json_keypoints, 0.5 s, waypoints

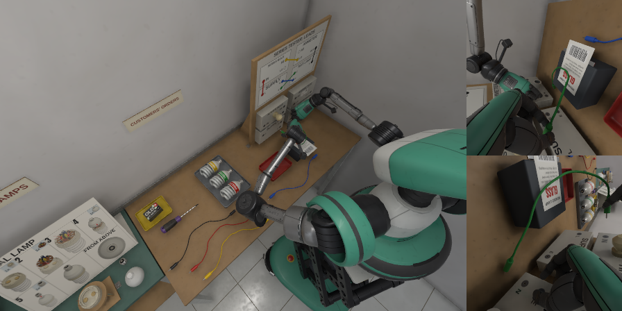R 690 -86 95, 63 12 -76, -47 85 -26, 9, tips 16 30 125, 16 64 126, 7 44 68, -10 41 61, -22 40 55. L 541 62 172, 60 27 -76, -27 96 13, 1, tips 15 -35 124, 16 -57 125, 7 -45 62, -10 -43 56, -22 -42 51. Base. Camera -44 505 1053, 53 -15 -84, -34 -94 -4
{"right": {"points": [613.4, -100.8, 187.0, 696.2, -98.6, 99.0, 682.9, -74.3, 91.7], "thumb": [15.6, 30.4, 124.6], "index": [15.7, 64.4, 125.5], "middle": [6.5, 43.7, 67.9], "ring": [-10.0, 41.2, 60.8], "little": [-21.8, 40.1, 54.6]}, "left": {"points": [468.8, 29.7, 262.2, 537.8, 71.7, 172.9, 543.4, 51.4, 170.2], "thumb": [15.2, -34.6, 124.2], "index": [16.1, -57.0, 125.5], "middle": [6.6, -44.7, 62.5], "ring": [-10.1, -43.1, 55.6], "little": [-22.1, -42.1, 50.5]}, "base": [0.0, 0.0, 0.000]}

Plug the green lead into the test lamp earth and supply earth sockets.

{"right": {"points": [607.7, -103.4, 187.2, 690.7, -101.6, 99.3, 676.9, -76.6, 91.8], "thumb": [15.4, 30.0, 124.6], "index": [14.7, 63.7, 125.6], "middle": [6.6, 44.2, 73.4], "ring": [-9.9, 39.3, 64.7], "little": [-20.7, 38.8, 59.4]}, "left": {"points": [468.9, 29.8, 262.1, 538.1, 71.2, 172.7, 543.4, 52.1, 170.1], "thumb": [16.0, -47.6, 120.2], "index": [18.1, -45.1, 121.4], "middle": [6.6, -44.7, 62.3], "ring": [-10.2, -43.3, 55.5], "little": [-21.8, -42.1, 50.4]}, "base": [-0.1, 0.1, 0.000]}
